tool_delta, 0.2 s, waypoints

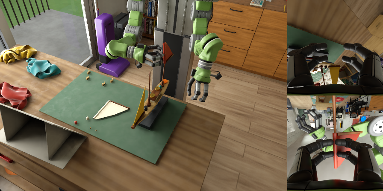R 107 634 936, 98 4 -20, 20 0 98, 2, tips 18 -11 129, 18 7 129, -18 11 130, -18 -11 131. L 239 735 752, -20 90 -38, 9 -37 -92, 37, tips 19 27 131, 18 -26 131, -18 -26 131, -18 26 131. Base. Camera 935, 1 69 72, 100 -1 0

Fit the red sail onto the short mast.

R500500499500506499498t500504498i500495497m500491495r500509495 L500500500500500500499t500500500i500500500m500501499r500500500 B500500500
